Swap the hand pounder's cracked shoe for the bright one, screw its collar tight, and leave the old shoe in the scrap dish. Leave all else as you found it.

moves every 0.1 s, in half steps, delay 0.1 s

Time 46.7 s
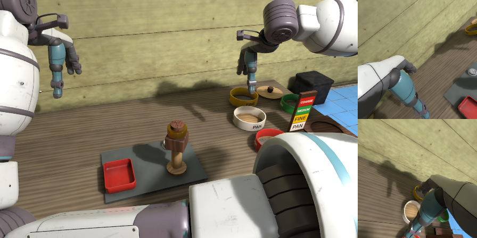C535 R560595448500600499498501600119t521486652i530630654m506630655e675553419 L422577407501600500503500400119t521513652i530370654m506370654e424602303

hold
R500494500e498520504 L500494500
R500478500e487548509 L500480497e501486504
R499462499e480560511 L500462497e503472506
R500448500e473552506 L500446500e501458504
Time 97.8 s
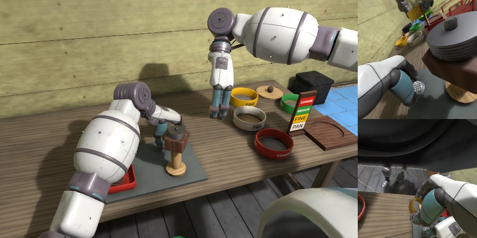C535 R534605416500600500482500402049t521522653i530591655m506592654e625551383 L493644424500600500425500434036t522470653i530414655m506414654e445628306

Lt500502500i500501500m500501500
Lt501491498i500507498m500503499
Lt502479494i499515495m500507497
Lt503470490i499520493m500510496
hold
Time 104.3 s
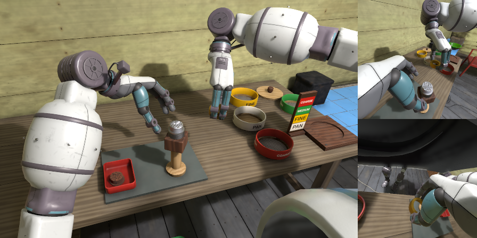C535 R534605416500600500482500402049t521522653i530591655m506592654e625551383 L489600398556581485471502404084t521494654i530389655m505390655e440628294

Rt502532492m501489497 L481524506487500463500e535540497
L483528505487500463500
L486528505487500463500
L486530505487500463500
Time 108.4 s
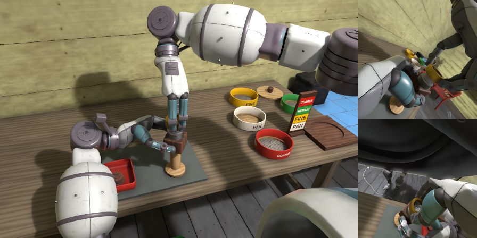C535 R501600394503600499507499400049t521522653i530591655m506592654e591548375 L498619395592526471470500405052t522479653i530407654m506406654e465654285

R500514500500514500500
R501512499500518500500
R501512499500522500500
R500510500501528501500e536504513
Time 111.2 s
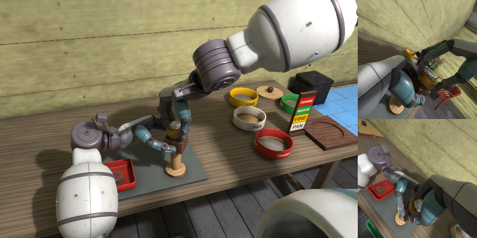C535 R499606393499600499448500586049t521522653i530591654m506592654e620507372 L499619394592526471470500405052t522479653i530407654m506406654e465654285

R500502503501600499500e430638530
R500502503501604499500e416642518
R503502503500608497500
R501502501500612497500e396548479
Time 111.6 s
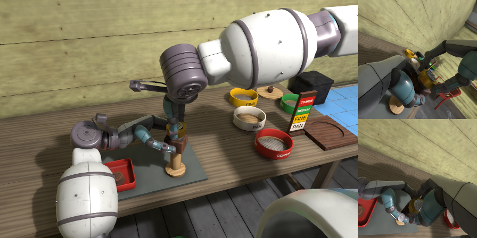C535 R499606394498600499515501599049t521522653i530591654m506592654e609533379 L498619395592526471470500405052t522479653i530407654m506406654e465655285

R503502500502614496500e395522469
R503502500502608496500e405498465
R503502500500590497500e425476466 Le500498500
R503502500500564497500e445464470
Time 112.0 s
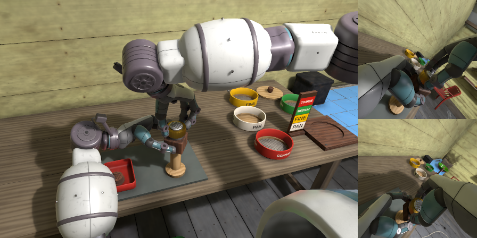C535 R499607394499600500579501561049t521522653i530591654m506592654e590539374 L498619394592526471470500405052t522479653i530407654m506406654e465654285

R501500499499534499500
R501500499499512499500
hold
hold
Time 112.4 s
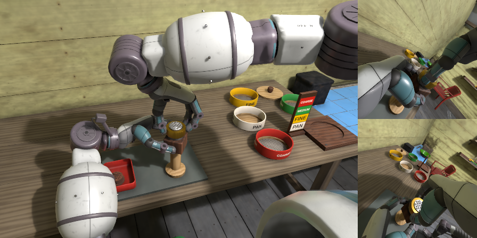C535 R499606394500600500594500535049t521522653i530591654m506592654e583535370 L498619394592526471470500405052t522479653i530407654m506406654e465655285

Rt502531493i500481496m500490498
R499502499500498500500t501515498i500491499m500495499
R500502500500492500500t500499500i499500500m500499500
R499502499499472499500i499500500m500501500
R499502499499450499500i500501500
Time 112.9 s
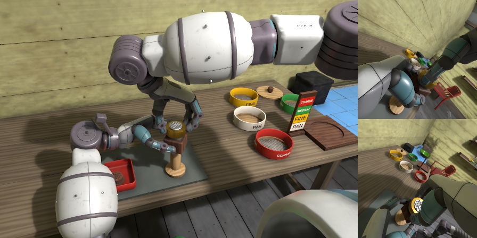C535 R499606395500600500593500536051t521521654i530592655m506592654e584535370 L498619395592526471470500405052t522479653i530407654m506406654e465655285

R499502496500422500500t499500500m500501500e557494523
R500500497500398500500t499499500i500501500m500502500e582510536
R500498497500386500500t499495500i500505500m500506500e602514539
R500498497500384500500t499494499i500507499m500507500e612530541
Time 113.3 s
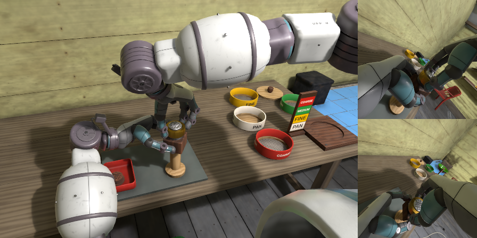C535 R499607394501600500565500576055t522519654i530594655m506594654e593534374 L498619395592526471470500405052t522479653i530407654m506406654e465654285

R500500494501384501500t500496500i500505500m500504500e624554540
R502498496500384503500t501500500e627562534
R503500497499384501500
R503496500499384501500t500502500e618530516
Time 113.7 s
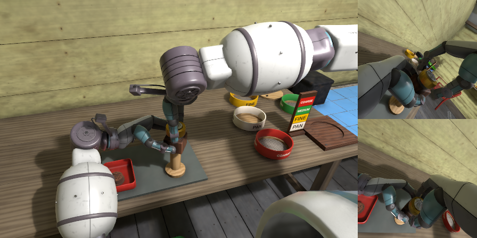C535 R499607393501600500491500600065t521514653i530600655m506600654e615542381 L498619395592526471470500405052t522479653i530407654m506406654e465655285

R503500497500388503500t500501500e602524509
R504498499500394503500e582476500
R503498500498408504500e554436494
R501494501497422503500e530424488 Le500496500
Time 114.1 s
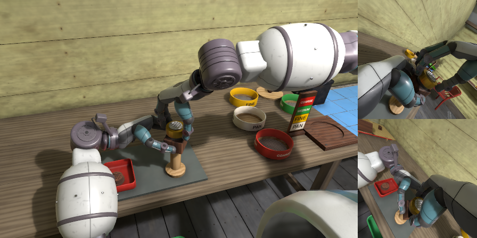C535 R499607392502600501424501565063t521516653i530600655m506600654e634544383 L498619395592526471470500405052t522479653i529407654m506406654e465655285

R503498500497430503500e519466494
R501496504499432501500
R503500503499432501500
R503500503497432500500e495576510
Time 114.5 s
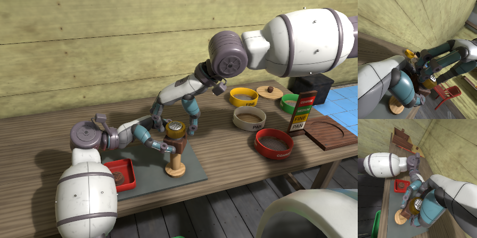C535 R500606392501600501402501519063t521516653i530600655m506600654e638536382 L498619394592526471470500405052t521479653i529407654m506406654e465654285

R501500501497430500500
R499500501497424500500
R500500500499418499500e439566502
R503500503499410499500
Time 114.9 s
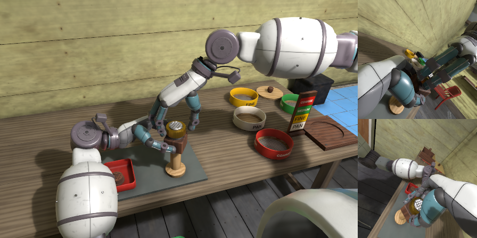C535 R500607393500600501404500470063t521516653i530600655m506600654e634551384 L498619395592526471470500405052t522479653i529407654m506406654e465654285

R501498501499400499500e397530492
R500500503500392497500t500502500i500497500m500498500
R497498503500388497500t500505500i500495500m500495500e361496476
R497500500500392497500i500495500e367480471
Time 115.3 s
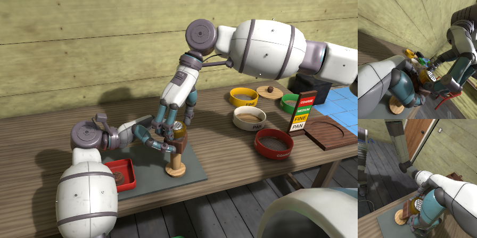C535 R501607393499600500444500417063t521516653i530599655m506599654e617559382 L498619395592526471470500405052t522479653i529407654m506406654e465654285

R499498501502410496500t500504500i500495500m500495500e391460470 Li501521496m499512498
R500498500502442496500t500504500i500496500m500496500e427462477
R500498500502494496500m500499500
R503500500502542496500t500516497i500490498m500497499
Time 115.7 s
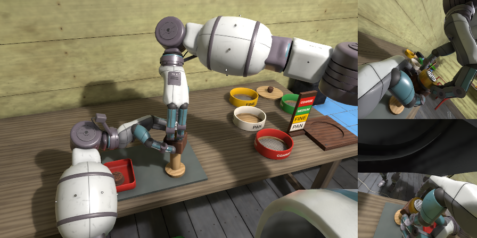C535 R500607393499600499501499400053t522520654i530594655m506594654e596555377 L498619395592526471470500405052t522479653i531407655m505406655e465654285

R503500500501582499500t501527494i499483496m500493498e595504526
R503500500500602500500t502527494i499483496m500492498e622496529
R500498497500608503500i499483497m501490498
R500498497500606503500t502521496i499485497m501491498
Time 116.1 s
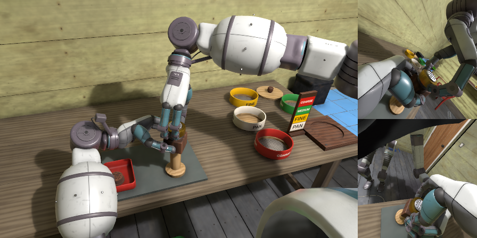C535 R500607393501600501457501409049t521523653i530592654m505594654e610554381 L498619395592526471470500405052t522479653i531407655m505406655e465654285

R499498499500600503500t502519497i499487498m501492499
R499498499500594503500t502517497i499488498m500493499
R499498499501588504500t501515497i499490498m500494499e567434498
R499498499501578504500t501513498i499491499m500495499
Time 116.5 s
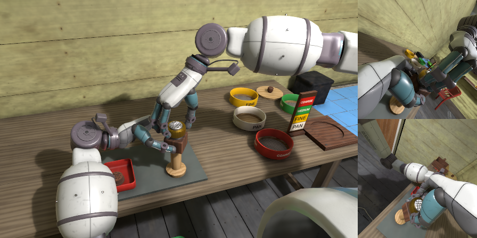C535 R500607393502600500410502457050t522523653i530592655m506593654e630549383 L498619395592526471470500405052t522479653i531407655m505406655e465654285

R499498499501572504500t501512498e529406487
R499498501500568503500t501511499i500492499m501496499
R499498501500566503500e490394477
R499498501501564501500t500510499e487418480
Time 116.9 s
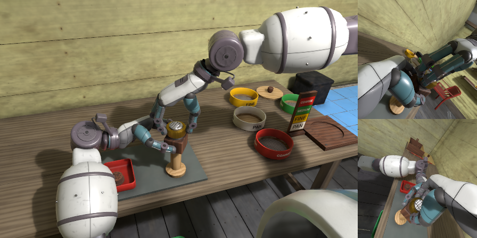C535 R500607393501600500400501508050t522522653i530592655m505593654e636532381 L498619395592526471470500405052t522479653i531407655m505406655e465655285

R500498500501562501500i499493499e489466491
R499502499501566501500e491520505
R499500501500576500500e485564516
R497500503501586499500e465582519
